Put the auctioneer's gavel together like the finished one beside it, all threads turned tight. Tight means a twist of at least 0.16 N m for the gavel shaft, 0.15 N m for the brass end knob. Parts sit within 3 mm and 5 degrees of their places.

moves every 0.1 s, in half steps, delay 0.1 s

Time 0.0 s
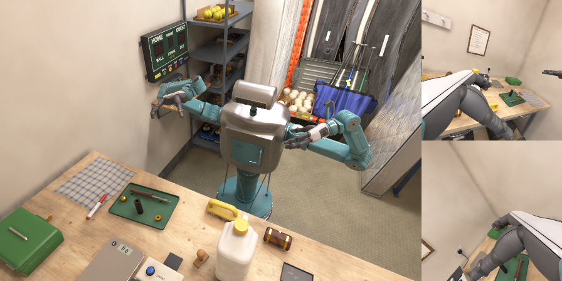C539 R455630449494527404400499506096t515488623i521606624m504606625e439654537 L580645433420549536546512588096t515512623i521394624m504394625e670686444

hold
R500498500 L500498500
R500492502e499500494 L500492502e498494500
R502484502e499498487 L502484502e496488499
R502478502e499492487 L502478502e496482499
R502472502e500484490 L502474502e498476502
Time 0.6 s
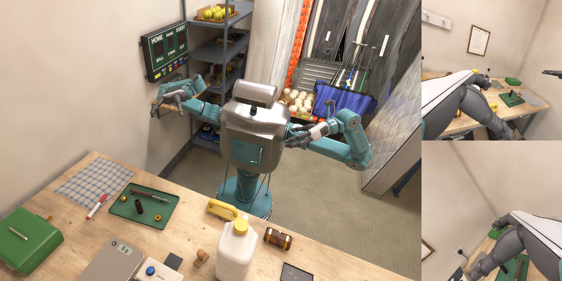C539 R455628449494527404400499506096t515488623i521606624m504606625e439654535 L580643433420549536546512588096t515512623i521394624m504394625e670685443

R502466502e502478492 L500466502e497470503
R502460502e503472495 L500460502e497462503
R500454500e505468495 L500456500e495458503
R500450500498500500500e508466493 L500450500498500500500e492456500
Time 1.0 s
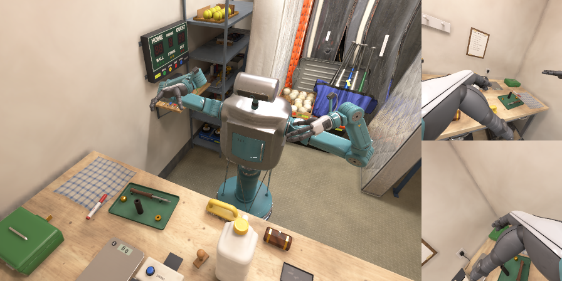C539 R455621450494527404400499506096t515488623i521606624m504606625e439649534 L580637433420549536547512588096t515512623i521394624m504394625e669678444

R500448500e508466493 L500446500e488456497
R500452500e507464495 L500450500e492456500
R500454500e507464497 L500454500e497458505
R500454500e507462497 L500454500e499456506
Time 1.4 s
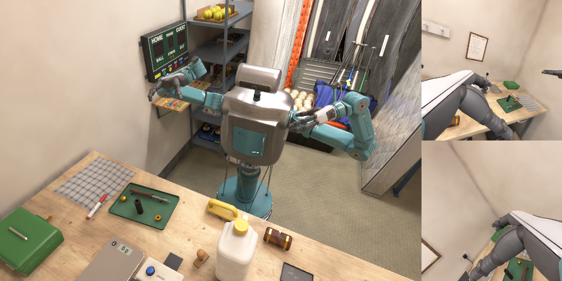C539 R455609450494526404400500506096t515488623i521606624m504606625e441641532 L580624433420549535547513587096t515512623i521394624m504394625e667668443

R500456500e506462499 L500456500e499456506
R500454500e508462500 L500454500e497456505
R500460500e506466499 L500460500e499462506
R498462500e506466499 L500462500e499462506
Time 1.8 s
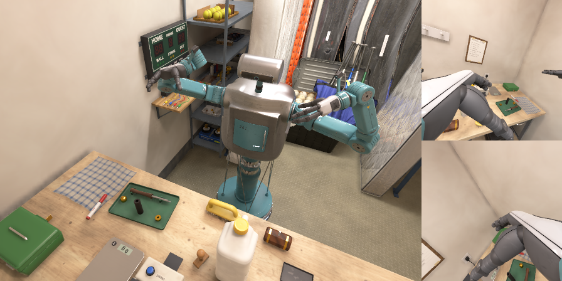C539 R456599450495526404400500506096t515488623i521606624m504606625e442633532 L580614434420549535547513588096t515512623i521394624m504394625e666658445

R500462500e506466501 L500460500e501462506
R500460500e507468497 L500460500e497464503
R500462498e507468497 L500462500e497464503
R500466498e504468499 L500466500e499466506
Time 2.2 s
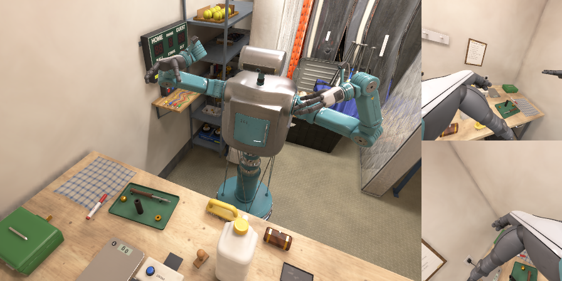C539 R455591450494526404400500506096t515488623i521606624m504606625e444626532 L581607434420549535547513587096t515512623i521394624m504394625e666650446

R500462500e504466499 L500462500e499462506
R500454500e507462497 L498454500e497456505
R500454500e507462497 L498454498e497454503
R500458500e507464497 L500458498e499458504
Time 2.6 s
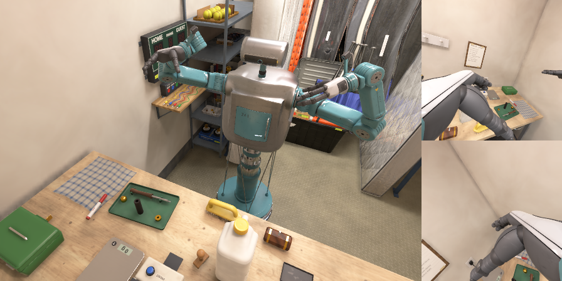C539 R455581450494526404400500506096t515488623i521606624m504606625e445618532 L580597434420549535547513587096t515512623i521394624m504394625e665641447

R498464500e504468499 L500464500e501464504
R498462500e505466497 L500462500e497462503
R500456500e507462497 L500456500e497458503
R500458498e507464497 L500458500e497458503
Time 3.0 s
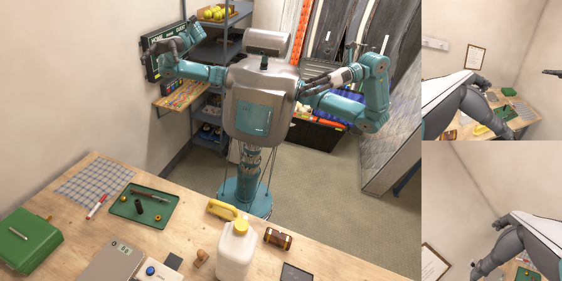C539 R455572450494526404400500506096t515488623i521606624m504606625e446611531 L580588433420549535547513588096t515512623i521394624m504394625e665632447

R500466498e505470497 L500464498e499466504
R500464498e505468495 L498464498e498464502
R500458500e505464495 L498458500e498460502
R500456500e505464495 L500456500e499458504
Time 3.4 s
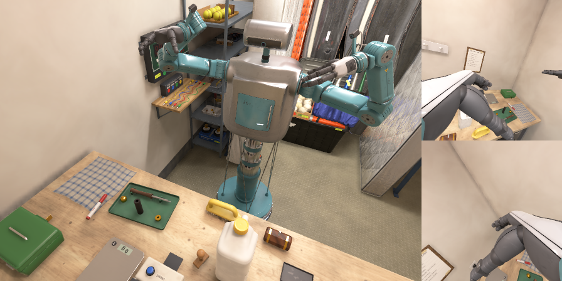C539 R455564449495526404400500506096t515488623i521606624m504606625e447603530 L580580433420549535547513588096t515512623i521394624m504394625e664624448

R500458500502500500500e505464495 L500456500e497456503
R500456500e505462495 L500456500502500500500e498456502
R498456498e505462495 L500456498e498456502
R498458498e505464495 L500456498e500458502
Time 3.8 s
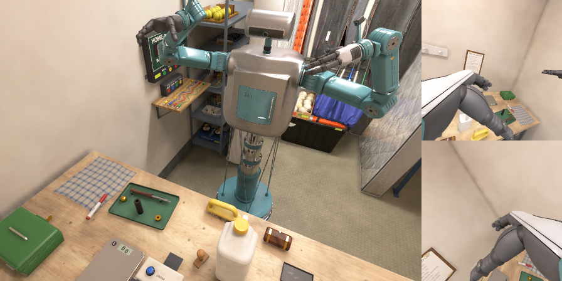C539 R455554449494527404400499506096t515488623i521606624m504606625e448595529 L580570433420549536547512588096t515512623i521394624m504394625e663614449

R500460500e506468493 L500458500e498460502
R500462500e506470493 L498462500e498462502
R500464498e506472493 L498464500e498464502
R498466498e504474493 L500466500e498468500
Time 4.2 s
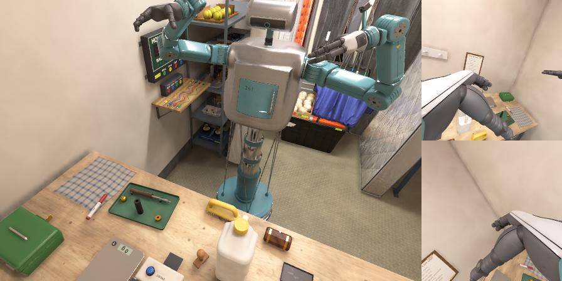C539 R455545449494527404400499506096t515488623i521606624m504606625e450588528 L580561433420549536547512588096t515512623i521394624m504394625e663605449

R500464500e504474491 L500464500e498466502
R500464500e504474491 L500464500e502462502
R500468500e504476491 L500470500e503466505
R500476500e505484489 L500476498e502474500
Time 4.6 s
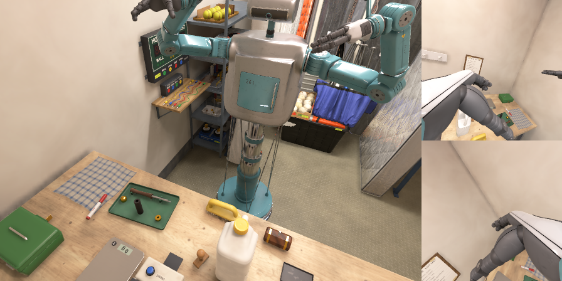C539 R455539449494527404400499506096t515488623i521606624m504606625e451582526 L580554433420549536547512588096t515512623i521394624m504394625e663598449

R500482500e507492487 L500482498e498482500
R500490498e510500484 L498488500
Re507506487 L498494500
hold
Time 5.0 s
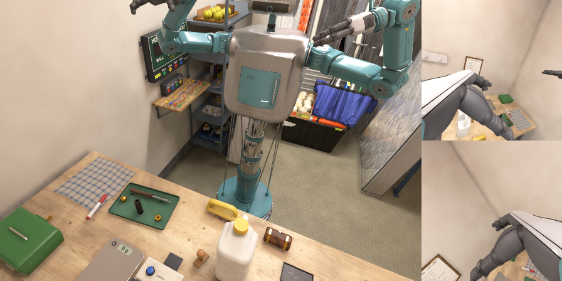C539 R455534449494527404400499506096t515488623i521606624m504606625e452580523 L580549433420549536547512588096t515512623i521394624m504394625e663594449

hold
hold
R500498500 B503499501
B510497503
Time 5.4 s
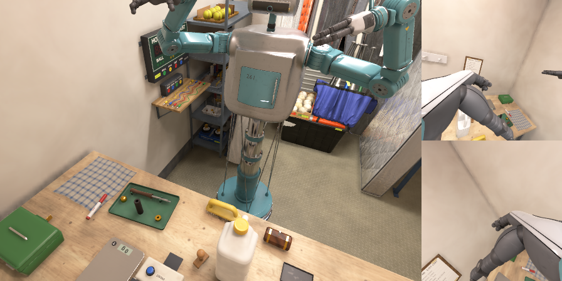C539 R455534449494527404400499506096t515488623i521606624m504606625e452581523 L580549433420549536547512588096t515512623i521394624m504394625e663593449

B521495506
B532492509
B542490512
B550488515
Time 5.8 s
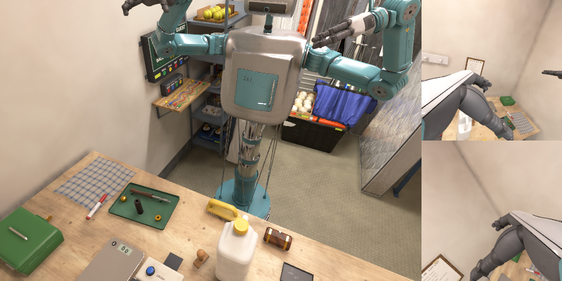C539 R452533441496527404400499504096t515488623i521606624m504606625e447580514 L577549427420549534545512588096t515512623i521394624m504394625e659593444

B555487517
L500500498 B559486518
B561485518
R498500498 B562485518
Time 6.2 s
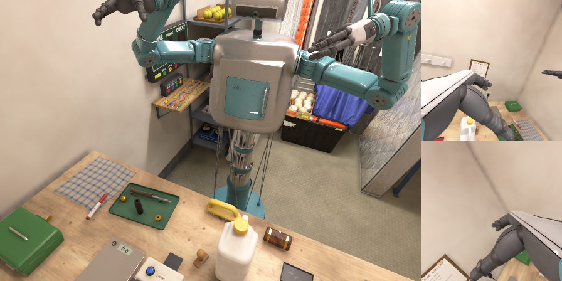C539 R440533411502527404400499498096t515488623i521606624m504606625e434580487 L566549404418549529540512591096t515512623i521394624m504394625e649593429

B560485518
B556486517
B550488515
B542490512
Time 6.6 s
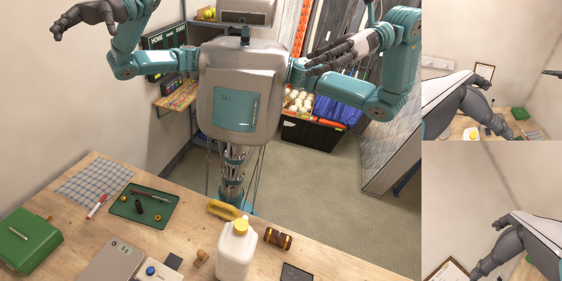C539 R430534381507527404400499493096t515488623i521606624m504606625e420580458 L556549382416549525535512593096t515512623i521394624m504394625e638593412

B533492510
B523494507
B513497504
hold
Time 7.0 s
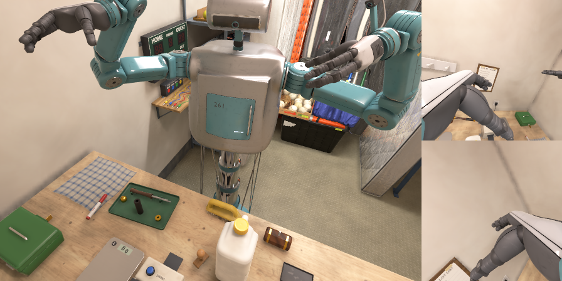C539 R426534367509527404401499490096t515488623i521606624m504606625e413580440 L552549371416549523532512594096t515512623i521394624m504394625e632593401

hold
hold
hold
hold
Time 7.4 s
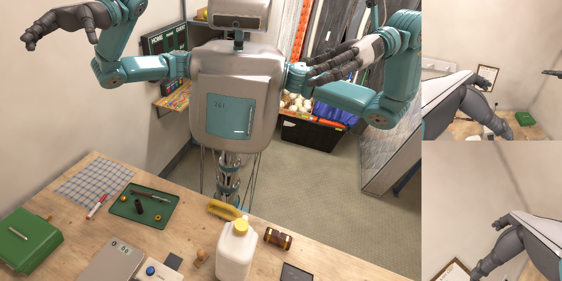C539 R427533368510527404401499490096t515488623i521606624m504606625e412580439 L553549371416549523532512594096t515512623i521394624m504394625e632593401

hold
hold
hold
R502512502504498501500t500505501i500495501m500495500 L502512500t500496501i500505501m500505500
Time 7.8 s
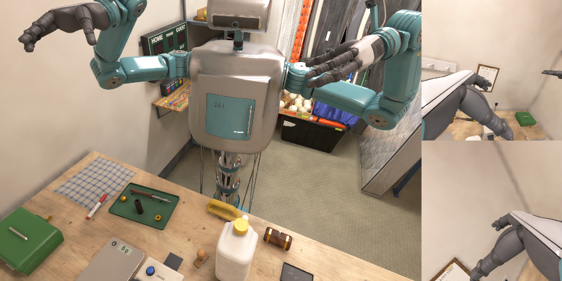C539 R427534367510527404401499490096t515488623i521606624m504606625e412580439 L553549371416549523532512594096t515512623i521394624m504394625e632593401

R501528504508498502500t500510501i500490501m500489500 L505526497500500498500t500490501i500510501m500511500
R504548509512496501500t500511501i500488501m500488500 L509546496501502496500t500490501i500512501m500512500
R508564512518494502500t500513500i500488500m500488500 L513562497499502494500t500493501i500503500m500499500
R509582514523494505500t500512500i500489500m500488500 L517580496499502494500t500490501i500505501m500502500
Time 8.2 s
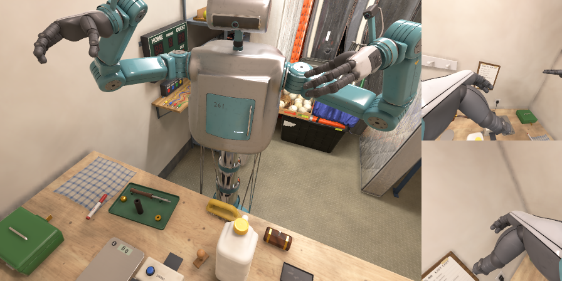C539 R427542368512534407401500487081t515498624i521594626m504595625e411583440 L554556370417550523533511594082t515502624i521406626m504405625e634597403

R511594517525492506500t500512500i500489500m500488500e474528525 L520594494500502492500t500498500i500501500m500503500
R511600517526492504500t500513500i500489500m500488500e462514543 L522600493502502492500t500498500i500503500m500505500
R508602518528492504500t500504500i500499500m500499500e460502551 L520598494502502492500t500500499i500502499m500505500
R508602518527492506500t501514498i500492499m500497499e465502548 L519600496500502492500t500492500i500504500m500503500
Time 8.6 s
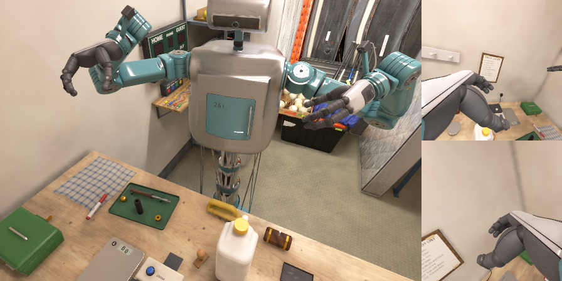C539 R430560371515548414402499483055t515511624i521582626m504582625e405589446 L558574369419554524534510593076t515498625i521408626m504406625e643604414

R509602516525492506500t500501500i500496500m500496500e473504541 L520602494500502492500t501479499i500512500m500507499
R509602514525492506500t500502500m500495500 L518604492502502492500t500498500i500502500m500501500
R509602514525492506500t500501500i500498500m500499500 L518604494502502492500t499507500i500497500
R509602514523492505500t501514498i500491498m500497499e490532518 L518602494502502492500t499512500
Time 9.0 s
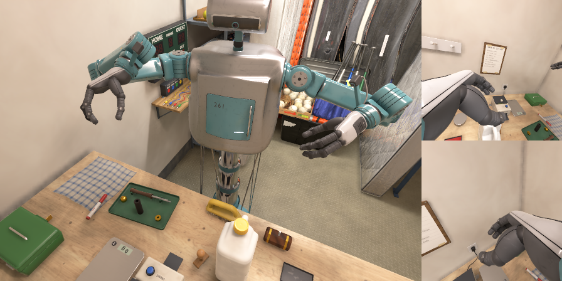C539 R432586376517566427403499476044t515518624i521576626m504577625e400591455 L563599367423559525537508593060t516487625i521415626m504411625e649609425

R509602514523492505500t500499500i500500499m500499500e492528517 L518602494500502492500
R509602514523492507500t499496501i500503501e495528513 L517602496500502492500
R509604514523494507500i500505501e498532508 L517604496501502494500
R510602512521494507500e498532508 L516602493501502494500
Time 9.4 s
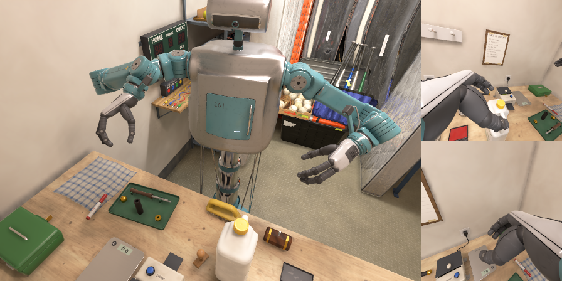C539 R434609380518579441404499470042t515519624i521576625m504577625e398598458 L566621366427563526538506592072t515496625i521410626m504410625e647621431

R510602510521492507500t500499500e501532506 L515600495500502492500
R508602512521492507500e503532505 L515600495500502492500
R507604514521494507500e506532501 L515602495499502494500
R510604512519494508500e506536501 L515600495499502494500
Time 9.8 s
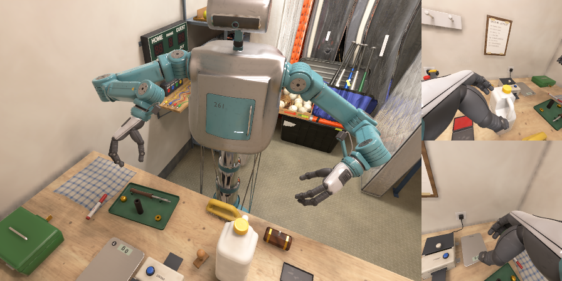C539 R436632383517588455406500465043t515518625i521576625m504577625e398605460 L570643365430566527540504592072t515497625i521410626m504409625e645631436

R510604510519494508500e509536498 L515600495499502494500
R510604510519494508500e511536496 L513602495499502494500
R508604512519494508500e513536495 L513602495499502494500
R508604512519494508500e516536493 L513600495499502494500
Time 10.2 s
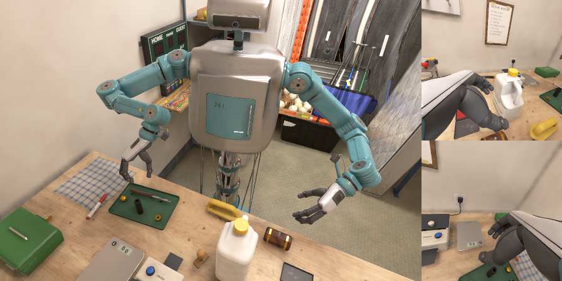C539 R438655386513594469408500461043t515518624i521576625m504577625e400613459 L573666364433569528542503591072t515497625i521410626m504409625e640638439

R510604512519494508500e518538492 L515600495499502494500
R510604512517494508500e521538490 L515600495500502492500
R508606510517494508500e523538489 L513600495
R508604510516494510500e528546492 L511596496499500494500
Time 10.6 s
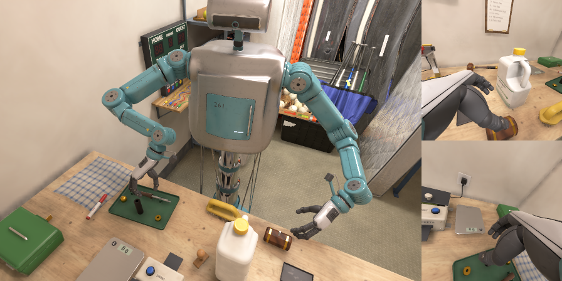C539 R440678389508598483410500457043t515518624i521576625m504577625e404621457 L577688363437572529543501590072t515497625i521410626m504409625e634645439

R510604510516494510500 L509590498499502494500
R510602512515494507500 L504576499
R506596510513494507500 L500560500
R505582507511496506500 L498538502498500498500
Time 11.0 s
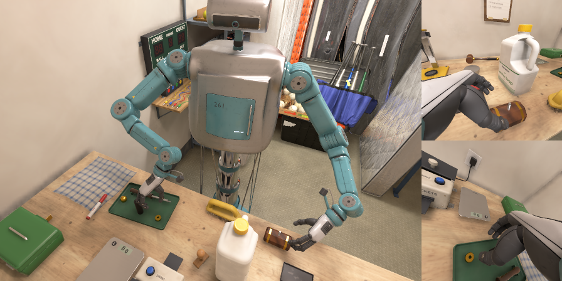C539 R441701392503600495412500453043t515518624i521576625m504577625e411631455 L578706362439574530544500590072t515497625i521410626m504409625e627651437

R505566505507498504500e525524489 L498522502
R503544505
R500522500 L498502500
R500510500500500500500
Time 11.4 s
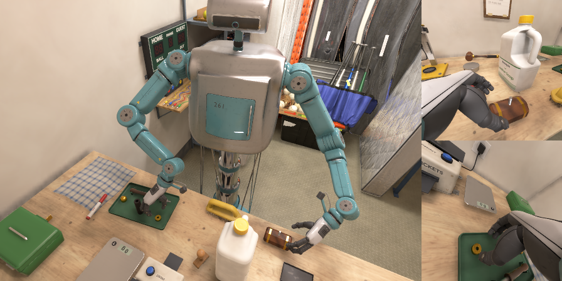C539 R442713393500600500412500452043t515518624i521576625m504577625e416637453 L578710362440574529544501590072t515497625i521410626m504409625e624653436

hold
hold
hold
L498504502
L493508505
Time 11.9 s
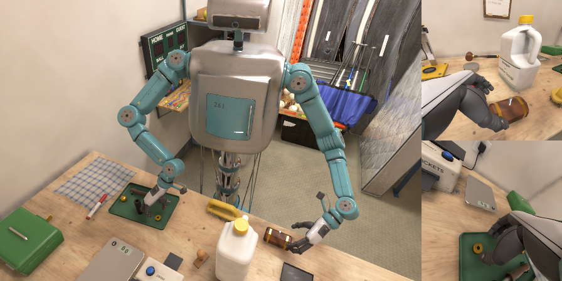C539 R442714393500600500413500452043t515518624i521576625m504577625e417637453 L578710362440574529544501590072t515497625i521410626m504409625e624653436

L486514507
L482520508
L479528510
L477532509
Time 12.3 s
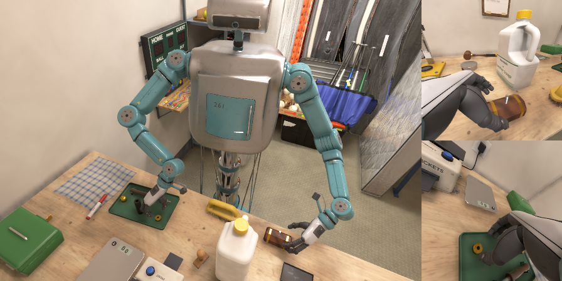C539 R442714393500600500413500452043t515518624i521576625m504577625e417637453 L575714364440574529544501590072t515497625i521410626m504409625e622655437

L480532508
L484530507
L489526506
L491518504
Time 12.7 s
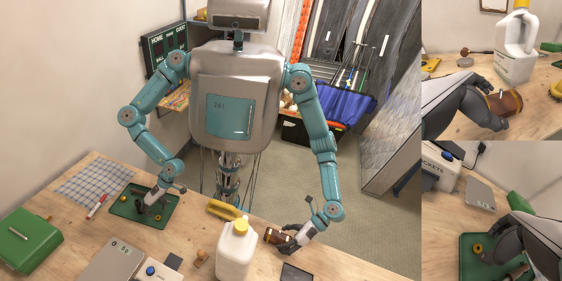C539 R442714393500600500413500452043t515518624i521576625m504577625e417637453 L571721366440574529544501590072t515497625i521410626m504409625e618657437

L495512503
hold
L500502500
Lt500499500i500501500m500503500
Lt500493500i500507500m500508500
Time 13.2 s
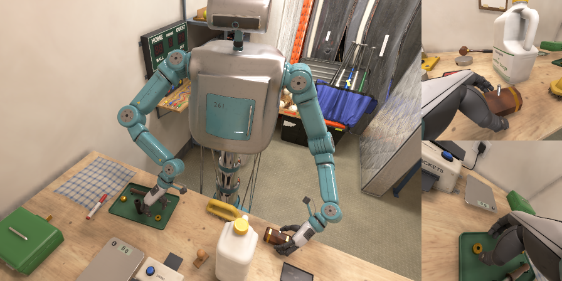C539 R442714393500600500413500452043t515518624i521576625m504577625e417637453 L570723366440574529544501590072t515497625i521410626m504409625e616658437

Lt500490500i500510500m500512500
Lt500490500i500510500m500512500
Lt500490500i500511500m500512500
Lt500501500m500501500
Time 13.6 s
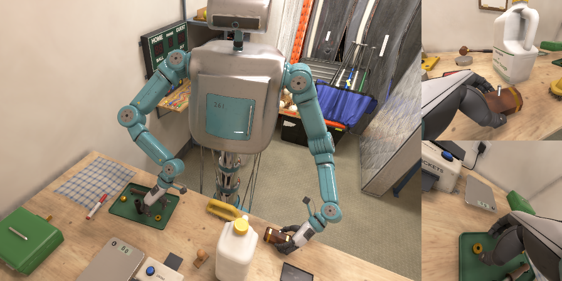C539 R442714393500600500413500452043t515518624i521576625m504577625e417637453 L570723366440574529544501590053t515488625i521420626m504421626e616658437

Lt501489499i500505499m500502499
Lt502474495i500512497m500506497
Lt503464492i499518496m500510497
L500494500t502467492i499519496
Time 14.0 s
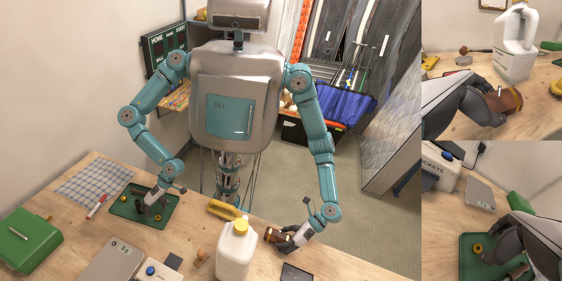C539 R442714393500600500413500452043t515518624i521576625m504577625e417637453 L570723367440574529544500590050t515487624i521422625m504421625e616658437

L500488500t502465491i499523495m500515497
L500478500
L500470500
L498460502
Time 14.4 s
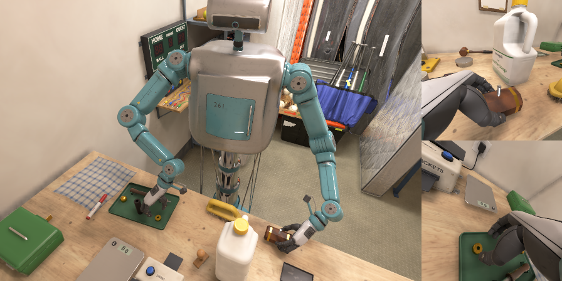C539 R442714393500600500413500452043t515518624i521576625m504577625e417637453 L570720367440574529544500590049t515486625i521422625m504422625e618658438

L497454505
L495456505
L494462507502500500500
L495472505
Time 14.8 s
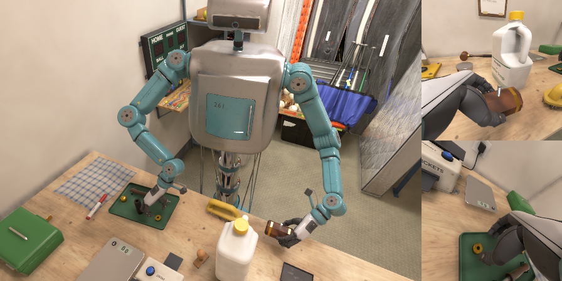C539 R442714393500600500413500452043t515518624i521576625m504577625e417637453 L569711368440575529544500590049t515486625i521422625m504422625e623655441

L497482503
hold
L500496500
hold
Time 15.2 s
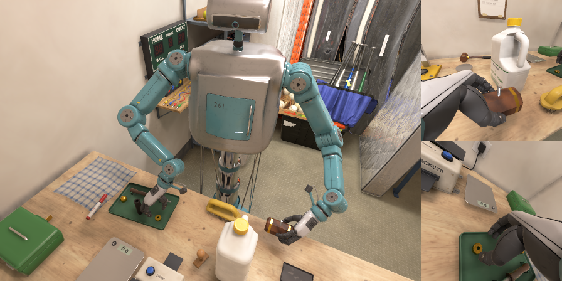C539 R442714393500600500413500452043t515518624i521576625m504577625e417637453 L568708368440574530544500590049t515486625i521422625m504422625e625654442

hold
L494492507
L484482515500498500500e513492513
L472470527e522488523
L459460538500498500500
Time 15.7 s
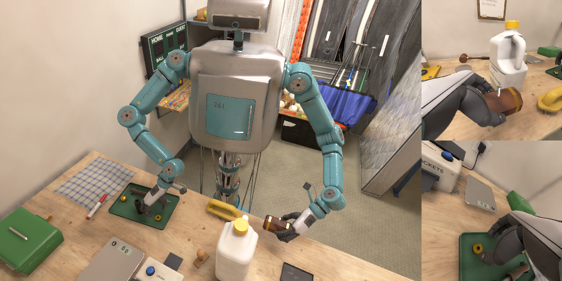C539 R442714393500600500413500452043t515518624i521576625m504577625e417637453 L566705370440574529543500590049t515486625i521422625m504422625e626654443

L447452548500496500500
L437444554
L429444554500496502500
L423448551500494502500
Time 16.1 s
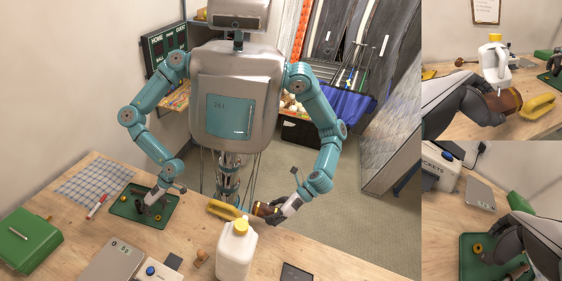C539 R442714393500600500413500452043t515518624i521576625m504577625e417637453 L554694381440575527541500591049t515486625i521422625m504422625e631651450

L416456547500494500500e463530527
L411464542502494500500
L407474533502494502500
L404484526500494502500
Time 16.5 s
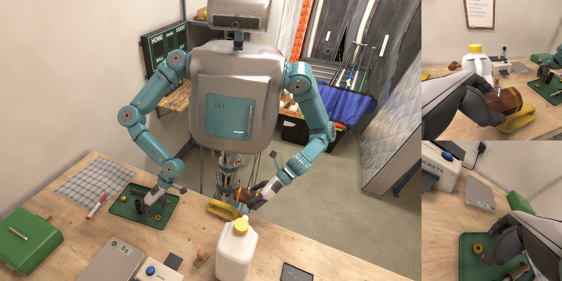C539 R442714393500600500413500452043t515518624i521576625m504577625e417637453 L536686391438575525537500593049t515486625i521422625m504422625e624657456

L400498517500494500500
L400510509500494500500
L402522499500494500500
L404532491500494500500e416520492
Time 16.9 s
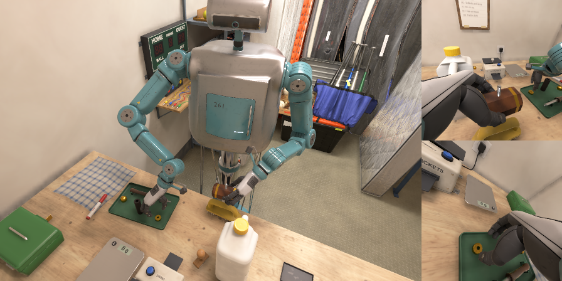C539 R442714393500600500413500452043t515518624i521576625m504577625e417637453 L514687395437574522533500595049t515486625i521422625m504422625e605666458

L407542484500494500500e437510468
L413550479500494500500e456504447
L420556472e463500437
L425560467498496502500e453496445
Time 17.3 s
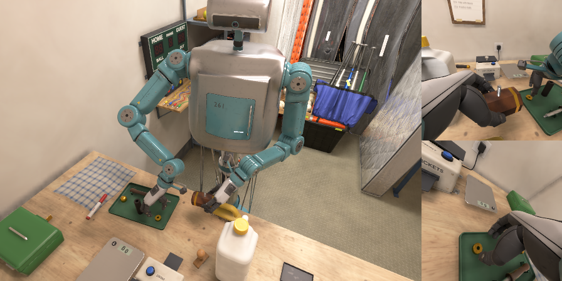C539 R442714393500600500413500452043t515518624i521576625m504577625e417637453 L494696391436574520529499596049t515486625i521422625m504422625e590669452

L429564462498494502500e437494460
L434566463500494500500
L444566465
L455562470500498500500e444486465
